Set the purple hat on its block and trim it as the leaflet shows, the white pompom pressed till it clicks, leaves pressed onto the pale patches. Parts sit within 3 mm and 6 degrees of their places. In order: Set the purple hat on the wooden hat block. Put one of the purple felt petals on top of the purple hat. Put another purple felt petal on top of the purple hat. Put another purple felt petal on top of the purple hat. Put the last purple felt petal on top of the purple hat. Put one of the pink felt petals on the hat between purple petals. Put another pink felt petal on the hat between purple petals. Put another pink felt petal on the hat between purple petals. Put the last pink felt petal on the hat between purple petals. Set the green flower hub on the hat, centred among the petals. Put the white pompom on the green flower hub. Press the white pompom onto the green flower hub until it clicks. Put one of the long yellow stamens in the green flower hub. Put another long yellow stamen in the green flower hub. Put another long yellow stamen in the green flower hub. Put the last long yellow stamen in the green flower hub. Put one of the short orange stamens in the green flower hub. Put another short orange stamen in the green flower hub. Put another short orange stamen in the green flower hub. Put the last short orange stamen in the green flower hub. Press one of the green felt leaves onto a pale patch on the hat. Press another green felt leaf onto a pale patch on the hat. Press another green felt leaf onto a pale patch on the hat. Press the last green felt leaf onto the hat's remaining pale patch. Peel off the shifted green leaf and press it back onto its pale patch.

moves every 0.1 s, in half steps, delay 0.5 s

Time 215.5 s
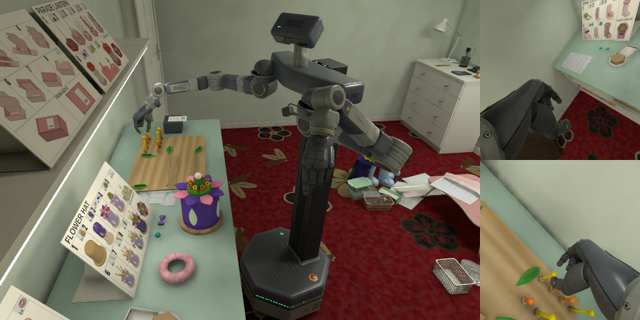C531 R372688634501600499406501466013t515527624i516567625m506543574r490540566l478539560e472629659 L547625425500600500531500595026t515482625i515425626m506456574r490460566l478461560e618622458

R502500499
R503500498
hold
hold
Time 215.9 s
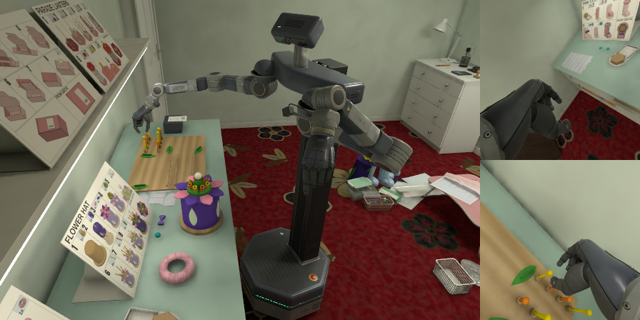C531 R372688634500600499406500466013t515527624i516567625m506543574r490540566l478539560e472629659 L547625424500600500531500595026t515482625i515425626m506456574r490460566l478461560e618622458

R501516502
R498534501
R498540501
R498534501
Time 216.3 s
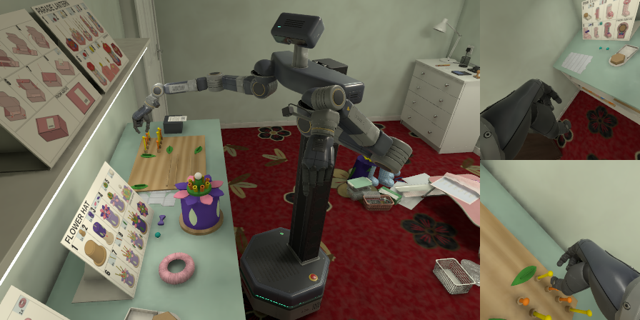C531 R372688634500600500406500466013t515527624i516567625m506543574r490540566l478539560e472629659 L547625424500600500531500595026t515482625i515425626m506456574r490460566l478461560e618622458

R501532502
R503528500t500505500i500497500
R503516500i500496500
R503504500t500505500
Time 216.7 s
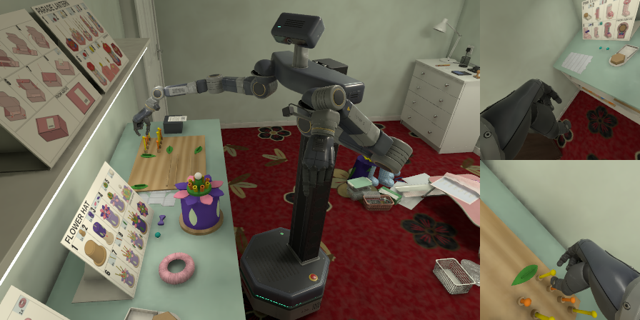C531 R371694634500600499406500466013t515527624i516567625m506543574r490540566l478539560e471632657 L547625424500600500531500595026t515482625i515425626m506456574r490460566l478461560e618622458

Rt500505500i500496500
R503498500499500498500t500504500i500496500
Rt500504500i500496500
Rt500505500i500496500
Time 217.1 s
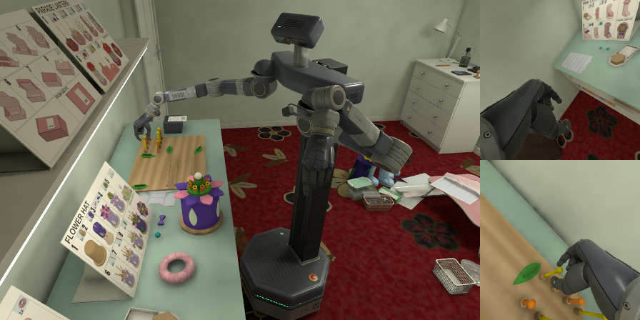C531 R371700634500600499406500466010t515529624i516565625m506543574r490540566l478539560e471636656 L547625424500600500531500595026t515482625i515425626m506456574r490460566l478461560e618622458

Ri501496500
Rt500505500i501495500
Rt500502499i500498499
Rt500506498i500494498m500500498r500500498l501500498
